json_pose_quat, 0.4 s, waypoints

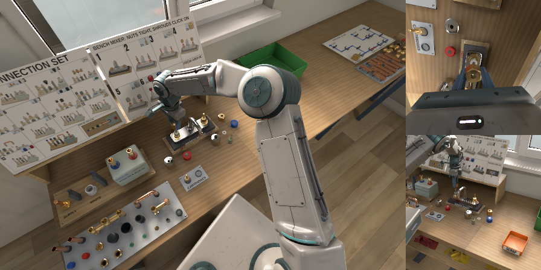R 242 588 152, 0 1 -100, 3 100 1, 33. Base. Head 41 58. Camera -24 196 797, 40 35 -85, 66 -75 0
{"arm": {"position": [0.242, 0.588, 0.152], "rotation": [0.002, -0.014, -1.000, -0.004], "gripper": 0.033}, "base": [0.000, 0.000, 0.000], "head": [0.718, 1.012]}

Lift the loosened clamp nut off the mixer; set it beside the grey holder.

{"arm": {"position": [0.251, 0.517, 0.192], "rotation": [0.004, -0.121, -0.993, -0.002], "gripper": 0.000}, "head": [0.716, 1.011]}
